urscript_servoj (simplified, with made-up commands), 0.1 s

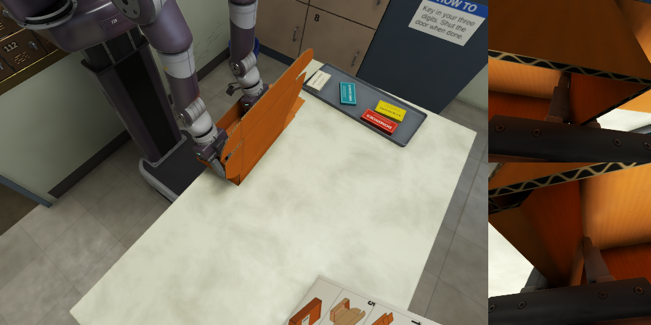R joints -13 69 31 82 10 -28 2, 473 -112 835, 43 2 -90, -3 100 1, 36. L joints -14 68 38 77 15 -27 1, 459 118 820, 42 2 -91, -3 100 0, 8. Torso joints 888. Base. Camera 758 -379 1519, -32 39 -86, 79 61 -1
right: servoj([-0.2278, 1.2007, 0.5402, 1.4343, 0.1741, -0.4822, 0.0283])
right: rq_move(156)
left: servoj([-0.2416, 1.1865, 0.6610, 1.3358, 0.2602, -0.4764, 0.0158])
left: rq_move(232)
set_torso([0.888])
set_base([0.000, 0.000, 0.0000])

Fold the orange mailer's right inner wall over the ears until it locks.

right: servoj([-0.2105, 1.2184, 0.5387, 1.4175, 0.1658, -0.4786, 0.0174])
right: rq_move(190)
left: servoj([-0.2418, 1.2172, 0.6566, 1.3117, 0.2587, -0.4744, 0.0127])
left: rq_move(236)
set_torso([0.887])
